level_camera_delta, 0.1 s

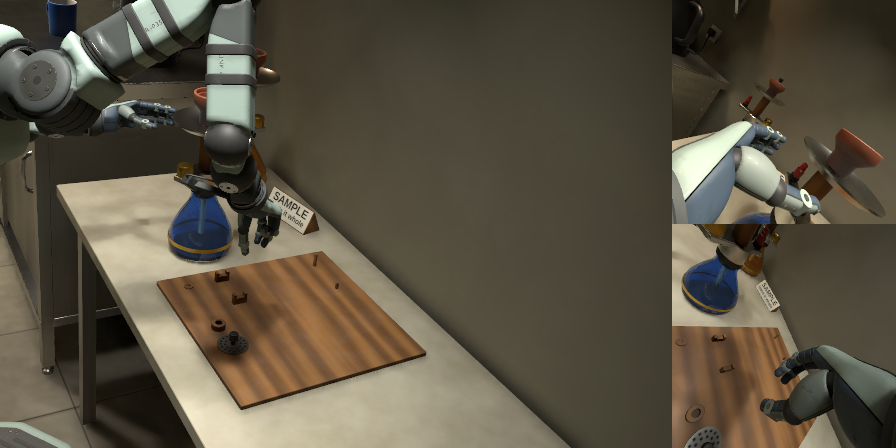R -44 651 1124, 0 100 0, 52 0 85, 30, tips 13 18 105, 20 61 105, 5 61 105, -8 34 55. L -266 564 1418, 97 1 -24, -24 0 -97, 76, tips 12 5 104, 18 -83 105, 3 -84 105, -10 -83 102. Base. Camera 834, 7 46 88, 99 -15 0

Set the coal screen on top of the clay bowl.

R493553463500516499502t500499500i500501500m500501500r500500501 L500500500t500500500i500499500m500500500r500500500 B500500500
